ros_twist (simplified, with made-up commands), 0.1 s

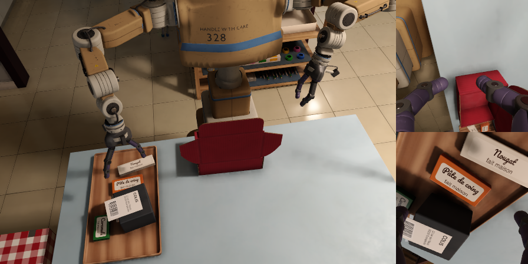R 492 -446 118, 28 0 -96, -56 81 -17, 126, tips 0 -75 146, 0 73 147. L 346 207 177, 19 -34 -92, 98 0 20, 34, tips 0 25 146, 0 -25 147. Base. Camera 1187 -204 1054, -65 2 -76, 11 99 -7

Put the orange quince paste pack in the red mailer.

right_twist: {linear: {x: 0.021, y: -0.014, z: 0.002}, angular: {x: 0.25, y: 0.04, z: -0.71}}
right_gripper: {position: 0.126}
right_thumb: {thumb_x: 0.000, thumb_y: 0.000, thumb_z: 0.000}
right_index: {index_x: 0.000, index_y: 0.000, index_z: 0.000}
left_twist: {linear: {x: 0.000, y: 0.000, z: 0.000}, angular: {x: 0.00, y: 0.00, z: 0.00}}
left_gripper: {position: 0.034}
left_thumb: {thumb_x: 0.000, thumb_y: 0.000, thumb_z: 0.000}
left_index: {index_x: 0.000, index_y: 0.000, index_z: 0.000}
cmd_vel: {linear: {x: 0.000, y: 0.000}, angular: {z: 0.00}}
